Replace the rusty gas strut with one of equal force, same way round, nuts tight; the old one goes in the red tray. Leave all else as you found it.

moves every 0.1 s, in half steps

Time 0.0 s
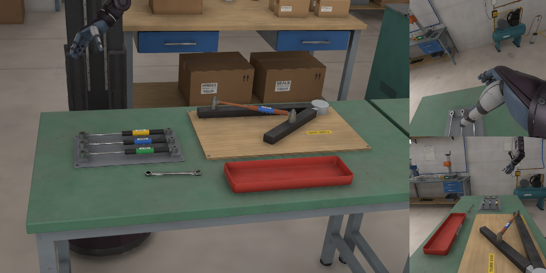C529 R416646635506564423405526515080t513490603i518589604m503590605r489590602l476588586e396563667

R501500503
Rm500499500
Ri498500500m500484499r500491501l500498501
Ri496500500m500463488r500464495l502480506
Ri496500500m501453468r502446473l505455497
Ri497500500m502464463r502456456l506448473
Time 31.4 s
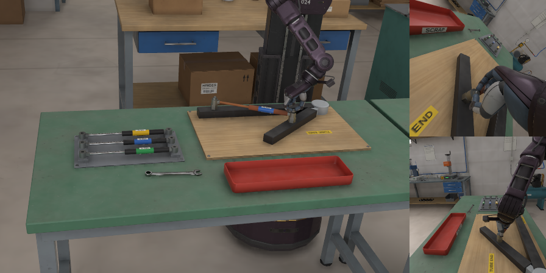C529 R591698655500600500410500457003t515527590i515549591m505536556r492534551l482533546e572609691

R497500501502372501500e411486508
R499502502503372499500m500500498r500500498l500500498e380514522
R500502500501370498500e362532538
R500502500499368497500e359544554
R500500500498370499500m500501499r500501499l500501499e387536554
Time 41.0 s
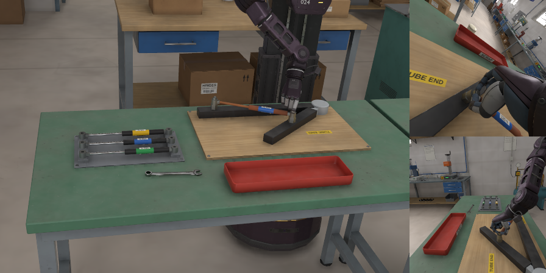C529 R591698655500600501489501401003t516527590i516548591m506537553r492534549l482534544e547611697

R500500500498372499500e404528551
R499502502500374500500e441502533
R499502502500396500500t500505498i501495498
R500500500499444497500t500501500i500498500e496482500
R500500500499500497500t500497501i500501500
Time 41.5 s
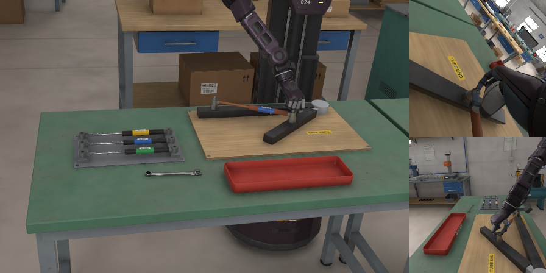C529 R591698654500600500563500422003t516527590i516549592m506537553r492534548l482534544e535610702

R499500502500558500500t500495501i500503500
R497500503499600502500t499494501i499507500m500500501r500500501l500500501e495570520
R497498501497624501500t499496500i499507500m500499505r500499502l500499502
R501498503498628499500i498507500m500500505r500499505l500499504
R503500503500630500500i499502500m500500505e577520465
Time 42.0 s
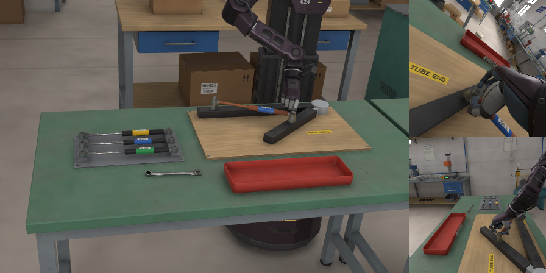C529 R590698655501600501481501402013t515522591i514558592m506537557r492533552l482533547e537625705

R505500504499628502500m500500505e604478444
R503500503498630504500r500500502l500500501e631438434
R503498503498628504500t500505500i501495500m500500503r500501502l500500502e641430446
R500494500498630504500e639442464
R502492501499620502500i501495500e620466482
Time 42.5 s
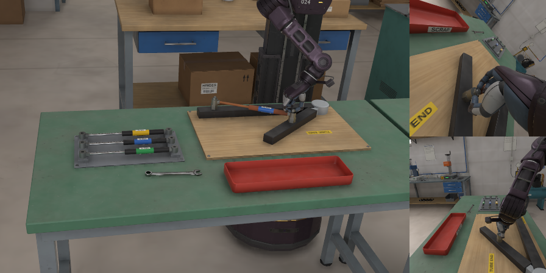C529 R591699656500600500404500471008t514524591i515553592m506537562r492534555l482533550e566614693

R504492500499576502500t500498499i500495500r500500501e575484495
R503494499499534502500t500498499i500495500
R500498500500508500500t500501499i500498499
Rt501505498i501497497m500500498r500500498l501501499
Rt501508497i501495496m500500497l501500498
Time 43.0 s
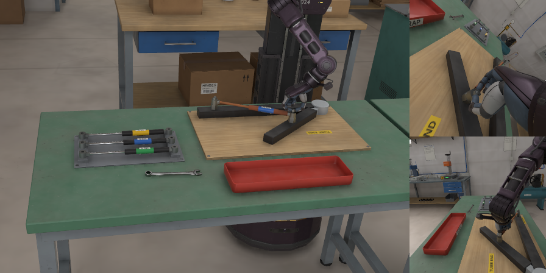C529 R591698655500600500400500494004t515526590i516549590m506537561r492534555l482533549e576612692

Rt501508497i501493497r500500497
Rm500500497l500500498
R503498503m500500497r500500498l500500498
R501498503500488500500t501508497i502492497r500500498
R499498502500446500500m500500497r500500498l501501498
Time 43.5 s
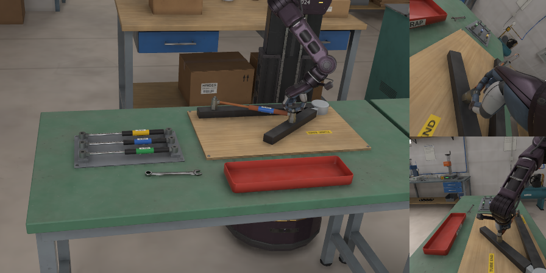C529 R591698655500600500401500488003t515527590i516548591m506537557r492534551l482533546e575612692

R497498501500402500500i501492496r500500498e453466496
R499498502500376500500e427468502
R499500502500370500500t500509497m500500498r500500498l500500498e400492512
R501500503501368498500e374518526
R501500503501370498500e362536543
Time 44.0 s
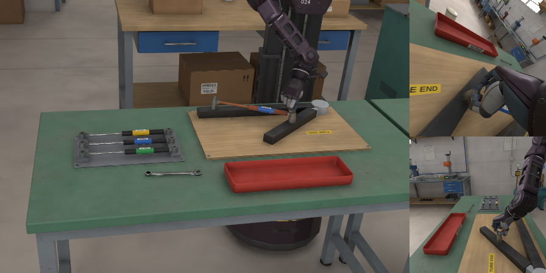C529 R590698655500600501462501408002t516528590i515549591m506537554r492534549l483534544e556608694

R500500500501372498500m500501499r499501499l500501499e370540553
R500500500500372500500e394536555
R500500500500374500500e426518543
R500502500498384499500t499506497i501493496r500501499
R501500498497426497500t500502499i501497499r501500500e496476498
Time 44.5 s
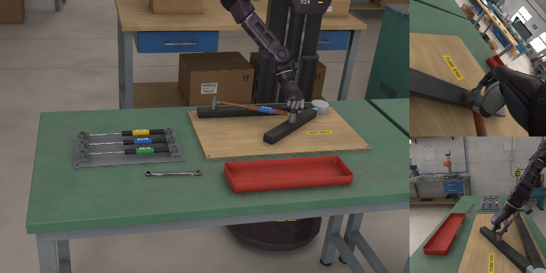C529 R591698655499600501560501420002t515528590i515549591m506538553r492535548l482535543e535612703

R498498499498480499500t501498500i500501500r500499500
R499500502500544500500t501497500i500503500
R497500503500590500500t500495501i499505500
R497498503498616499500t499494500i499507500m500499504r500500503l500499501
R499496502497626501500t499497500i499507500m500498506r500499503l500499504e542552490
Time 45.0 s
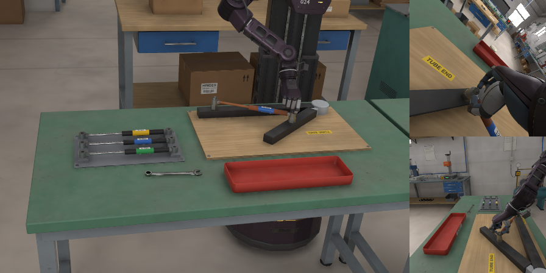C529 R590698655500600501509501400011t515522590i514556591m506537555r492534549l482534544e533622706

R505500504497628501500t499499500i500503500m500499506r500500506e572526467
R507500503499628502500m500500505e597492450
R507500503500626500500i500499500m500501504e623450437
R503498503499628502500t500504500i500497500r500500502l500499503e639428440
R499496502500628504500t500505500i500495500e641436456
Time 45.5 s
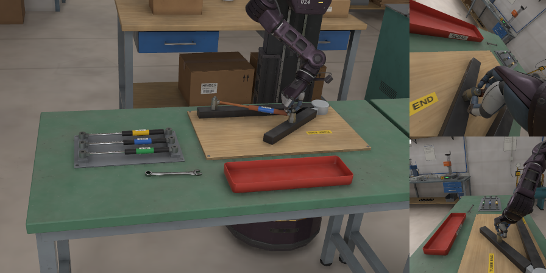C529 R590699656501600500416501446010t515524591i514556591m506537562r492534555l482533548e557618695

R502494501500626504500r500500501e632462476
R505492498499590502500t500498499i501495500e589480492
R503492497t500498499i500495500
R500496500500512500500i500497500
Rt500502499i500499499
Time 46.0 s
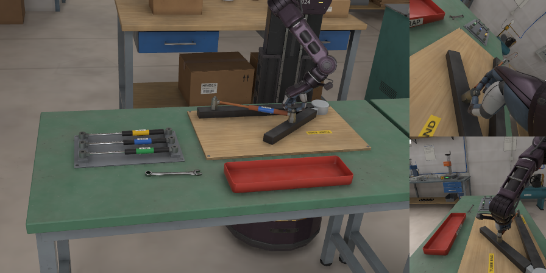C529 R591698656500600500400500495008t514523590i515550592m506537562r492534555l482533550e575612692

R502498501t501507498i501496497m500500498r500500498l501501498
Rt501510497i501493496m500500497
Rr500500497
Rt501507498i501493497m500500497l500500498
R502498501500496500500r500500498
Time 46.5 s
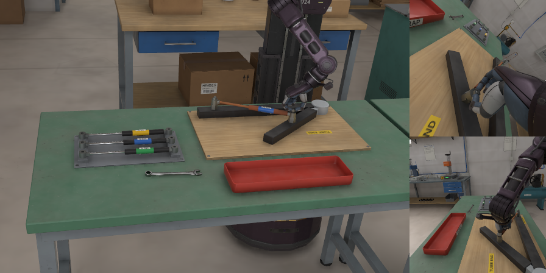C529 R591698656500600500400500494003t515527590i515549591m506537558r492534552l482534547e576613692

R500500500500460500500t501507497m500500497r500500498l500500498
R498500499500412500500i502492496r500500498l500500498
R498500499500380500500e439462499
R497500501501372498500t500508497m500500498r500500498l500501498e406482508
R500500500501372498500e376514523
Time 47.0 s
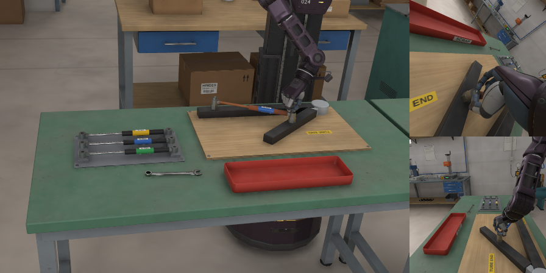C529 R590698655500600501436500423003t515527590i517548591m506537555r492533550l482534544e564607692

R502500501501370498500e362536538
R500500500500370500500t501508497m500500498r500501498l500501499e364544552
R501500498498370499500e387534554
R501500498500374500500e418520546
R502502501501378498500t501507497m500501499
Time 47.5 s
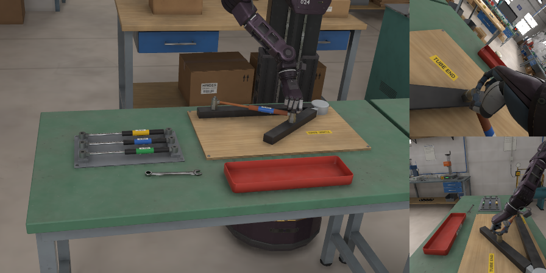C529 R591698655499600501540502409002t515528590i517549591m506537553r492534548l482535543e536614702

R501500498499414497500t500503499i500496499e494476499
R499498497497464497500t500499500i500499500m500500501
R499500502498526499500t500497500i500502500m500499501
R498502504500578500500t500496500i500504500
R497500501500612500500t499494501i499507500m500499503r500500502l500499502e504568515
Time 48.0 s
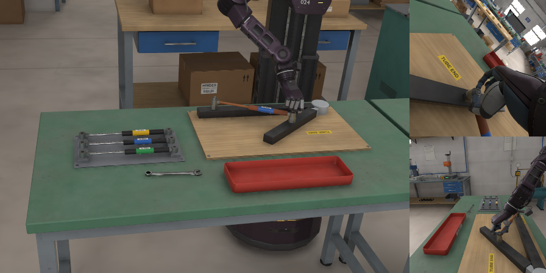C529 R590699655500600501536501407007t515524590i517552591m506537554r492534548l482535543e533617705

R497496501498626499500t500497501i499507500m500500505r500501504
R504496502497628501500i498505500m500499506r500499505l500498505e561536477
R505500504499628502500i498502500m499500505r500500502l500500503e587508458
R506502505502628501500i499500500m499500504r500500502l500500503e615464440
R503500503501628503500r500500502e636432437
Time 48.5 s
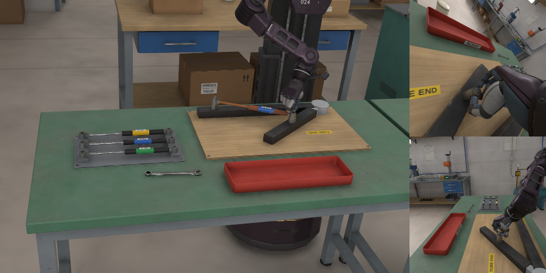C529 R591699656502600501434502425012t515522591i514558591m505536561r492534552l481534548e549623699

R502496501498630504500t500505500i500496501r500500503l501499503e643430451
R502492501498630504500l501499502e636452472
R504492502498604504500i501495500r500500502e603474490
R503492499499556502500t500498500i501494500
R502496501500518500500i501494500
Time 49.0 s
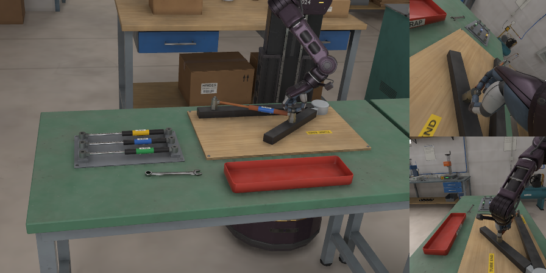C529 R591698655500600500400500494006t514525591i515551592m505536562r492534556l482533550e575613692

Rt500499499i500499499
Rt500505498i500497498m500500499r500500499l500500499
Rt501509497i501494496m500500497r500500497l500500498
Rt501509497i501492497
R500498500499474502500i501493497m500500497l501500498
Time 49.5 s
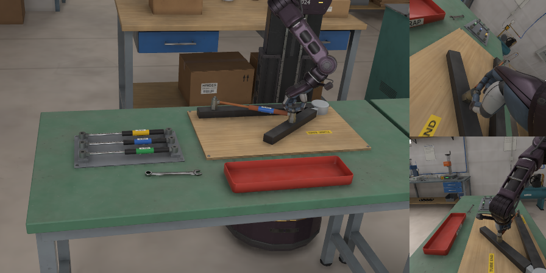C529 R591698655500600500400500493002t514528590i515549591m505536559r492534553l482533548e575613692

R498498499499426502500t501507497i501493497m500500497r500500498l501500498
R498498499500388500500r500500498e444460499
R497498501501374498500t501508497m500500497r500500498l500500498e417474504
R497500501501372498500r500500498l500500498e384504518
R500500500501370498500e363532535
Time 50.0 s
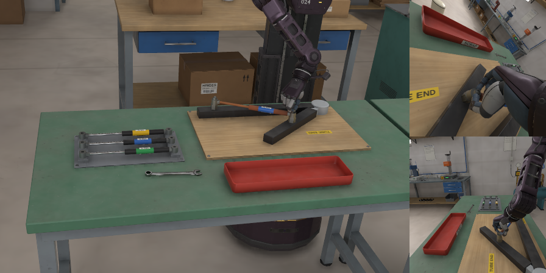C529 R590698655500600501449501414002t515528590i515548591m505536555r492534550l483533545e560607693

R500500500501370498500m500501498r499500498l500500498e361542549
R498500499498370499500e381536554
R498500499498374499500e407524550
R500500500500374500500i501493496m500501499r500501499l500501499e447500529
R501500498498398499500t500504498i501495498
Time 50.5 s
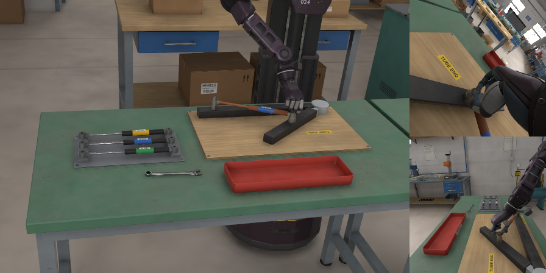C529 R591698655499600501553502415002t515529590i515549591m505538553r492534548l482534544e535613703

Rt499500500i500498500m500499500r500500501l500500501e498486499
R500502500499506497500t500497500i500501500m500499501r500499501l500499501
R499502502501564498500t500496501i500503500
R497500503500602500500t499494501i499507500m500500502r500500501l500500501e495570520
R497498501499624502500t499495500i499508500m500500505r500500503l501499502
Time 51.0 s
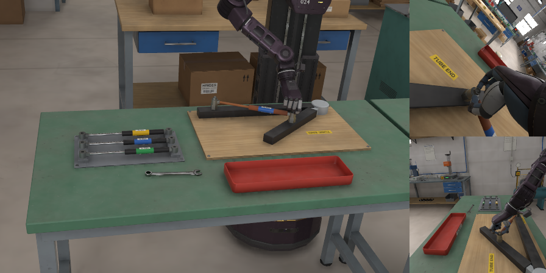C529 R590699655500600501522501402010t515523591i515554591m505537555r492533550l482533545e533620706

R501498503497628501500t499498500m500500505e554544483
R505500504498628499500i500502500m500500505r500499503l501499502e582512460
R506500505500628500500m500500504r500500502e607474443
R505498504501628503500i500499500r500500502l500500501e630440436
R503496503500630504500t500505500i500495500m500500502r500501503l500501503e643432446
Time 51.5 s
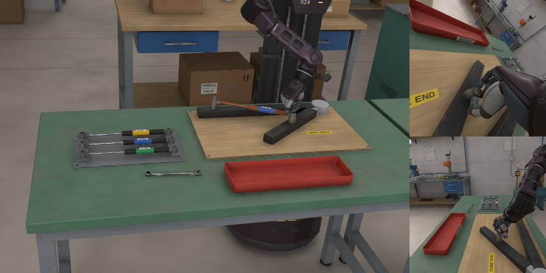C529 R590699656501600501424502435012t514522591i514557591m505537561r492533554l482532548e553620696

R502494501498630504500e638444466
R504492500498616504500t501504500i501495500e617470485
R503492499499572502500t501498499i501495500e571488495
Ri501495500
R500498500t500500499i500499499
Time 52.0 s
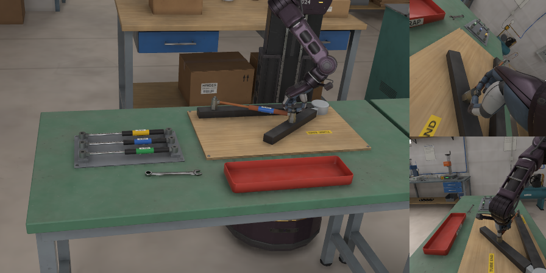C529 R591698655500600500400500494008t515523590i516550592m505537562r492534556l482533550e575613692

Rt500505499i500497498m500500499r500500498l500500499
Rt501509497i501494496m500500497l500500498
Rt501509497i501493497r500500497
R501498503m500500497l501500498
R501498503500496500500i501493498m500500497r500500498l501501498
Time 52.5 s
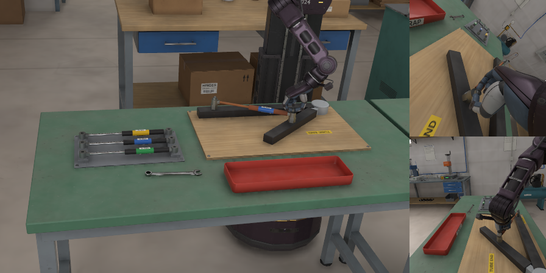C529 R591699655500600500400500494002t515527590i515548590m505537559r492534553l482533548e576613692

R499498502500460500500i501493497r500500498
R497498501500414500500t501507497m500500497r500500498l500500498
R497498501500382500500r500500498l500500498e435464499
R499498502500370500500e406484508
R499498502501370498500t500508497m500500498r500500498l500500498e376510523
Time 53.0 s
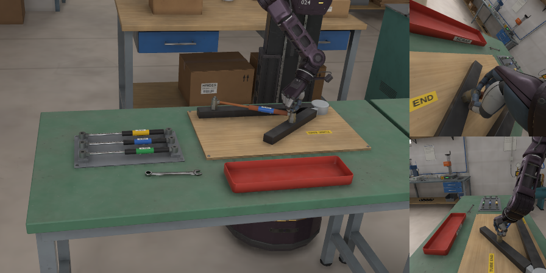C529 R590698655499600501437500423002t515527590i515548591m505537555r492534550l482534545e564607692

R500496500501370498500e362528538
R500494500499370497500e364540552
R500492500498370499500m500501499r500501499l500501499e382530556
R498492499498376499500e415516547
R500494500500380500500e460486519
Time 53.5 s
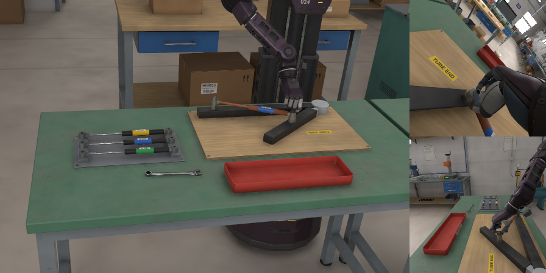C529 R591697655499600501539502408002t515528590i515549591m505538553r492534548l482534543e536613702

R501492498499408497500
R499488497497452497500i502491496r499501499e502472495
R499484497e495488502
R500482500e491496505
R502480501500500500500e491492505
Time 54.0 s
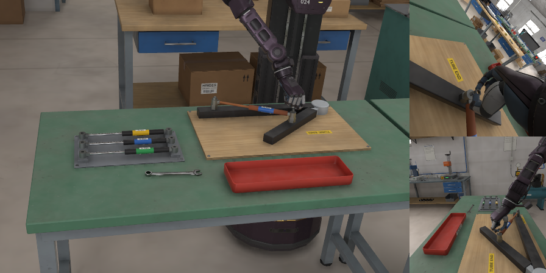C529 R590694654500600500566500425002t514528590i516548591m505538553r491535547l482535543e534608702

R502476501e492486503
R502478501e491490505
Re497494501
hold
hold
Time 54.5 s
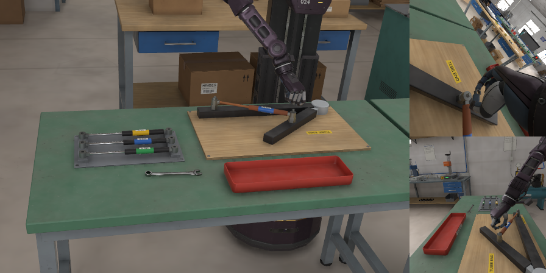C529 R590691654500600500566500425002t514528590i517548591m505538553r491535547l482535543e533606703

hold
R494500517500516500500
R486500531500532500500
R470502546500552500500
R464502554500562500500
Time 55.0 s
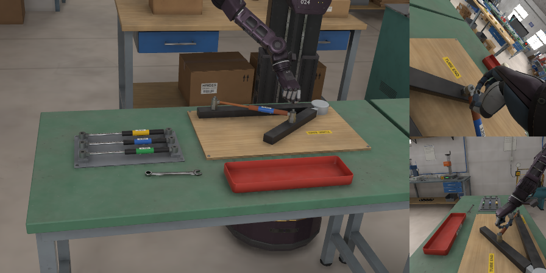C529 R586692660500600501545501411002t514528590i517548591m505538553r491535547l482535543e526612709

R461502561499572502500
R460502563497576501500
R458502564498578499500
R458504562500576500500e490522517
R464508554502566501500e499516506
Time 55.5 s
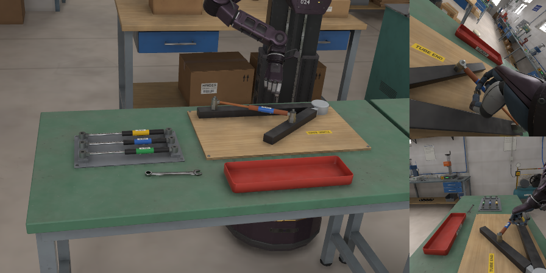C529 R576692676501600500483500401002t514528590i517548591m505538553r491535547l482535543e520621717

R475514546502554501500e512500488
R481518542502546501500e530464459
R481532531501536503500e541458448
R482556520501528503500e538494465
R491566511501516503500e524524485
